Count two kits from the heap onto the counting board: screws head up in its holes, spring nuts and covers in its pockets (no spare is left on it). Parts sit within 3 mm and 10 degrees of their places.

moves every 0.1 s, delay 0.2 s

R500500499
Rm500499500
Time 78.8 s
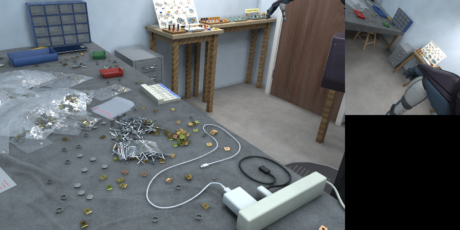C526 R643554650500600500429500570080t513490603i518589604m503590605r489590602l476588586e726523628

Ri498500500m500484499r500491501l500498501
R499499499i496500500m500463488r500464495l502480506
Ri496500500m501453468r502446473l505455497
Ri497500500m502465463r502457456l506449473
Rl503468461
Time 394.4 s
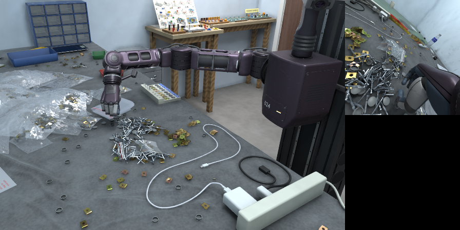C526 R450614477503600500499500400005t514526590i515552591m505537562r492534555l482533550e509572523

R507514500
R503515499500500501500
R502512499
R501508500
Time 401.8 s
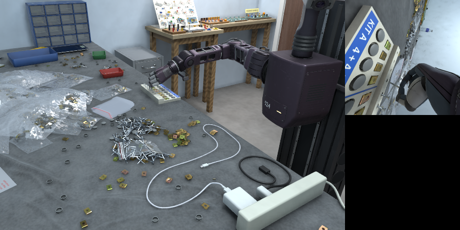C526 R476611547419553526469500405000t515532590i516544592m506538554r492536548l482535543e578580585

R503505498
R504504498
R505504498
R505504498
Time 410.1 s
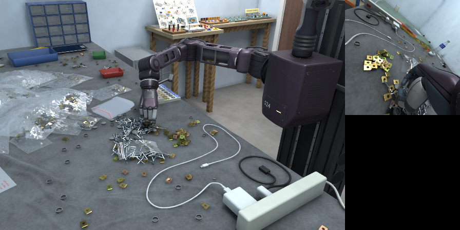C526 R484617473504600500498500400002t514528590i515550591m506537562r492534555l482533550e519572549

hold
R501499500
hold
R502499500
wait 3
R507500499t500498500i500502500
R514503498
R515510498
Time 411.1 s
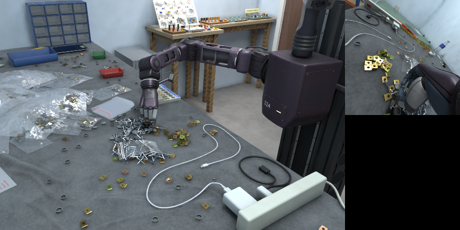C526 R484617473504600500498500400003t514528590i515551592m506537562r492534555l482533550e520571550

R511517498e502503503
R506519499
R503516499
R501511499
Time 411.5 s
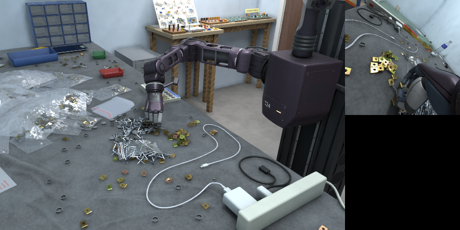C526 R489622472504600500498500400005t514526591i515552592m506537562r492534555l482533550e521572551

R501507499
hold
R501501500
hold
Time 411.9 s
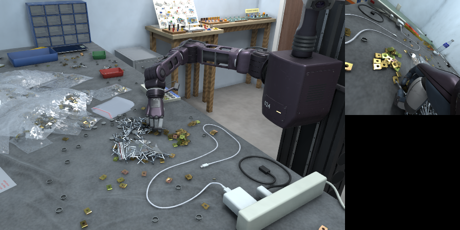C526 R489625472504600500498500400005t514526591i515552592m506537562r492534555l482533550e520574551

hold
hold
Rt500503500i500498500
Rt500506500i500495500
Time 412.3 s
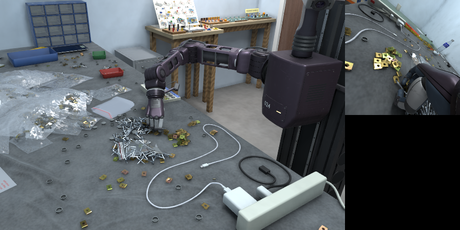C526 R489625472504600500498500400005t514526591i515552592m506537562r492534555l482533550e521574551

hold
Ri500495500
Rt500502500i500495500
Rt500503500i501495500
